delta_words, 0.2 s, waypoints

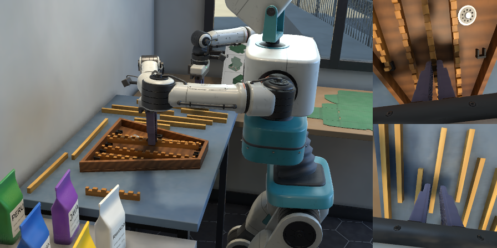R 66 719 1927, 0 100 0, -26 0 -97, 20. L -95 718 1566, 4 100 -1, 21 0 98, 9. Base. Camera 1617, 1 39 92, 100 -2 0

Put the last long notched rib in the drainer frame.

R down 19 open 5 L left 1 down 7 close 9 B500500500
